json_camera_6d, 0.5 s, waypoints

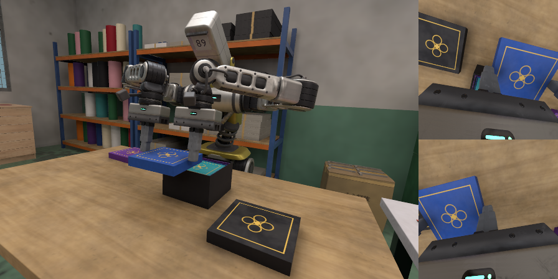R -183 23 591, -13 99 5, -90 -13 41, 0. L -40 43 524, -12 99 5, -90 -13 41, 0. Base. Camera 1097, 5 -98 -19
{"right": {"position": [-0.183, 0.023, 0.591], "rotation": [-0.413, -0.008, -0.911, -0.902, -0.134, 0.410], "gripper": 0.000}, "left": {"position": [-0.040, 0.043, 0.524], "rotation": [-0.416, -0.007, -0.909, -0.902, -0.128, 0.413], "gripper": 0.000}, "base": [0.000, 0.000, 0.000]}

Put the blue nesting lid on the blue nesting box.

{"right": {"position": [-0.109, 0.017, 0.673], "rotation": [-0.454, -0.003, -0.891, -0.883, -0.136, 0.450], "gripper": 0.000}, "left": {"position": [0.029, 0.039, 0.600], "rotation": [-0.455, -0.011, -0.890, -0.882, -0.131, 0.452], "gripper": 0.000}, "base": [0.000, 0.000, 0.000]}
